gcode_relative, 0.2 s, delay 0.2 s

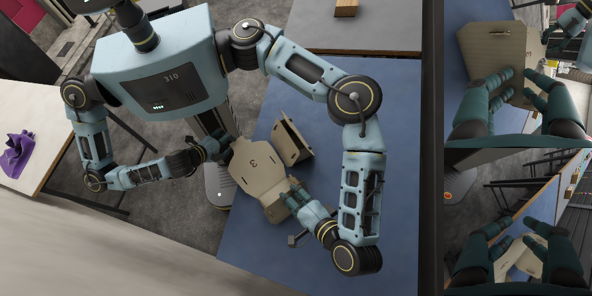R 164 103 78, -53 56 -64, -44 47 77, 15, tips 19 -16 131, 19 16 131, -19 16 131, -19 -16 131. L 395 264 102, -75 -39 -54, -48 -24 84, 15, tips 19 16 132, 19 -15 131, -19 -15 131, -19 16 131. Base. Camera 550 222 768, -46 -18 -87, 10 96 -25

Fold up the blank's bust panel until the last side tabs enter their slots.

T1 G91 G1 X24.8 Y17.7 Z31.8 A0.4 B0.2 C-4.3 S15.2
T2 G91 G1 X0.0 Y0.0 Z0.0 A0.0 B0.0 C0.0 S12.0
